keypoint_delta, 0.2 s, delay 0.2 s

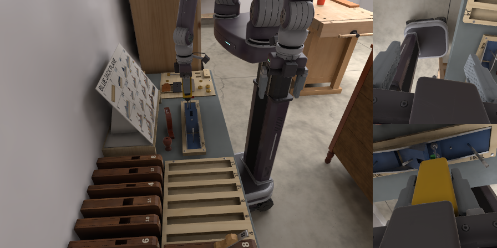R -23 528 934, 1 100 1, -4 -1 100, 46. L 266 393 637, 0 100 1, -100 -1 4, 94. Base. Camera 716, -3 62 79, 100 5 0

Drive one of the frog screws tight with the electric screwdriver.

R499501500500501510501501490 L500500500500500500500500500 B500500500
